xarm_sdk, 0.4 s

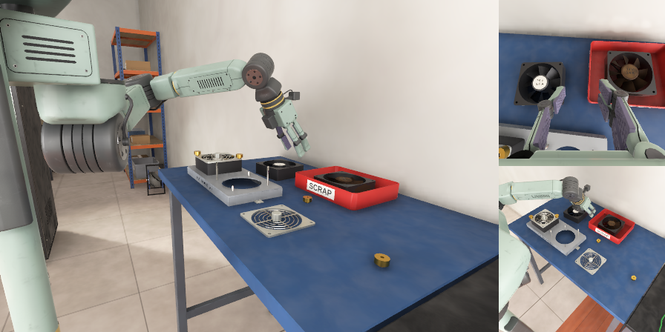R 746 -60 121, 57 -7 -82, -17 -99 -3, 57. Base. Camera 95 -542 255, 68 70 -24, 72 -69 1
arm.set_servo_cartesian([745.9, -60.0, 121.2, -178.0, -34.9, -10.8])
arm.set_gripper_position(402)
base.move(0.0, 0.0, 0.0)

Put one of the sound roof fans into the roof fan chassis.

arm.set_servo_cartesian([796.1, 23.5, 113.1, -176.2, -18.5, -9.7])
base.move(-0.1, 0.2, 0.0)
